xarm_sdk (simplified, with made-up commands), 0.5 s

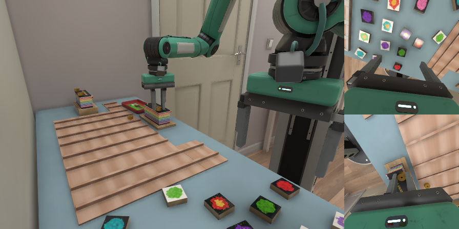R 343 -391 75, 0 1 -100, 91 -42 0, 23. L 496 67 138, 0 0 -100, 0 -100 0, 110. Base. Camera 816 144 304, -67 -66 -34, -70 71 0
right.set_servo_cartesian([343.0, -390.8, 74.6, -179.8, -0.4, 65.1])
right.set_gripper_position(179)
left.set_servo_cartesian([496.2, 66.9, 137.7, -179.9, 0.1, 0.0])
left.set_gripper_position(850)
base.move(0.0, 0.0, 0.0)

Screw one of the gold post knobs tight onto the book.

right.set_servo_cartesian([343.0, -392.5, 73.2, -180.0, 0.6, 96.8])
right.set_gripper_position(257)
left.set_servo_cartesian([496.1, 66.8, 137.7, -180.0, 0.1, 0.0])
base.move(0.1, 0.2, 0.0)
